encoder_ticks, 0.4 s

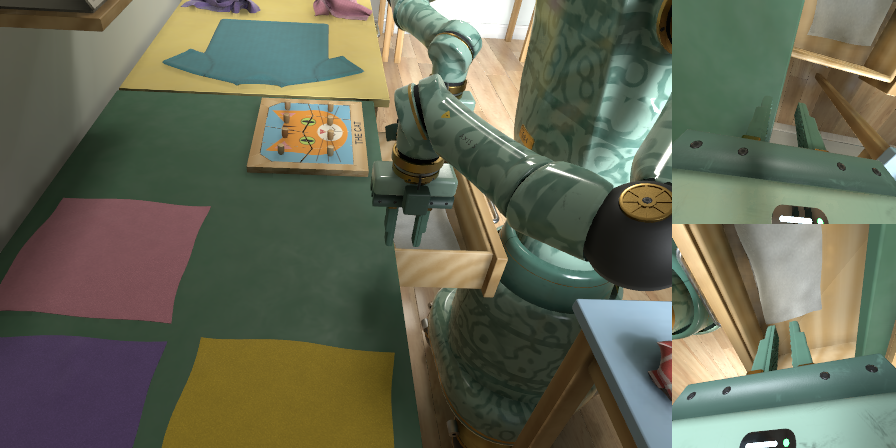R joints 69 31 -97 131 90 -111 51, 293 -92 773, 1 0 -100, 100 -5 1, 16. L joints 71 50 -81 120 100 -106 10, 410 204 805, 0 0 -100, -100 5 0, 30. Torso joints 265. Base. Camera 577 760 1307, -9 -76 -65, -100 7 5
2835,2404,947,3543,3075,782,2625,16,2854,2617,1131,3417,3188,837,2162,30,265,0,0,2048

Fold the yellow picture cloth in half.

2835,2403,946,3543,3075,781,2625,16,2851,2651,1172,3311,3202,868,1993,28,265,0,0,2048
